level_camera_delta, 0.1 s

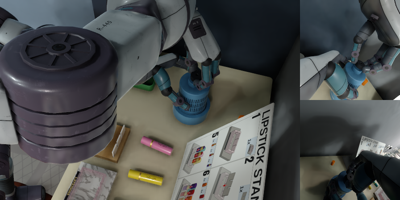R 117 617 515, 0 100 0, 47 0 -88, 20, tips 21 38 153, 33 77 154, 9 79 154. L 112 694 517, 75 52 -41, -48 1 -87, 73, tips 22 -10 153, 34 -103 155, 9 -104 154. Base. Camera 785, 0 82 57, 100 0 0

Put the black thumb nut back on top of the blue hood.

R499501501500500501485t502510498i499495499m500495498 L500501500500500500485t499485499i499507499m500508499 B500500500
